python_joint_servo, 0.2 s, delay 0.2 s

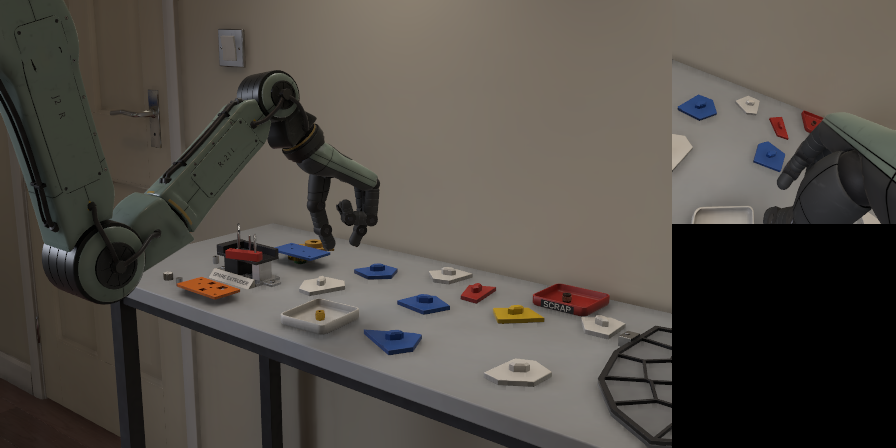R joints 0 6 120 -12 -91 21, 587 -18 139, 3 5 -100, 91 -40 1, 12, tips 20 35 149, 21 78 150, 8 53 90, -13 48 79. Torso joints 678. Camera -401 -961 499, 70 68 -24, 69 -72 -1
arm.servo_j([-0.005, 0.109, 2.102, -0.205, -1.582, 0.372])
arm.gripper.move(0.012)
arm.move_thumb(0.020, 0.035, 0.149)
arm.move_index(0.021, 0.078, 0.150)
arm.move_middle(0.008, 0.053, 0.090)
arm.move_ring(-0.013, 0.048, 0.079)
torso.move(0.678)

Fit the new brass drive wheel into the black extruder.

arm.servo_j([-0.093, 0.005, 2.076, -0.295, -1.497, 0.530])
arm.gripper.move(0.011)
arm.move_index(0.020, 0.079, 0.150)
arm.move_middle(0.008, 0.052, 0.089)
arm.move_ring(-0.013, 0.048, 0.080)
